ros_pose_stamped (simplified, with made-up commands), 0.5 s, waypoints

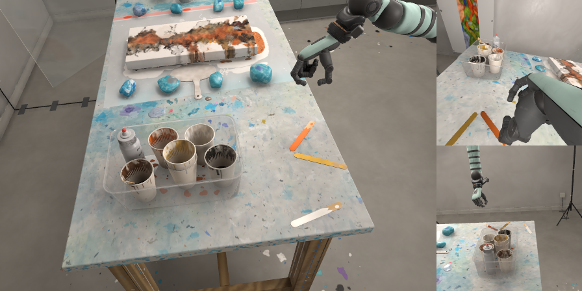R 478 138 1051, 5 39 -92, 95 -30 -8, 16, tips 15 24 108, 23 66 109, 5 44 74, -11 40 66, -27 37 59. Base. Camera 778 833 1637, -3 -66 -75, -99 11 -6
pose: {position: {x: 0.4779, y: 0.1377, z: 1.0509}, orientation: {x: -0.795, y: -0.572, z: -0.136, w: 0.149}}
gripper: {position: 0.0163}
thumb: {thumb_x: 0.0154, thumb_y: 0.0238, thumb_z: 0.1083}
index: {index_x: 0.0227, index_y: 0.0664, index_z: 0.1094}
middle: {middle_x: 0.0050, middle_y: 0.0436, middle_z: 0.0741}
ring: {ring_x: -0.0113, ring_y: 0.0397, ring_z: 0.0662}
little: {little_x: -0.0270, little_y: 0.0373, little_z: 0.0593}
base: {forward: 0.0000, left: 0.0000, turn_left: 0.000}

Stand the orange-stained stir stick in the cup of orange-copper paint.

pose: {position: {x: 0.4709, y: 0.1295, z: 1.0205}, orientation: {x: -0.821, y: -0.530, z: -0.150, w: 0.148}}
gripper: {position: 0.0070}
thumb: {thumb_x: 0.0164, thumb_y: 0.0329, thumb_z: 0.1054}
index: {index_x: 0.0217, index_y: 0.0575, index_z: 0.1056}
middle: {middle_x: 0.0050, middle_y: 0.0434, middle_z: 0.0716}
ring: {ring_x: -0.0113, ring_y: 0.0407, ring_z: 0.0635}
little: {little_x: -0.0271, little_y: 0.0380, little_z: 0.0575}
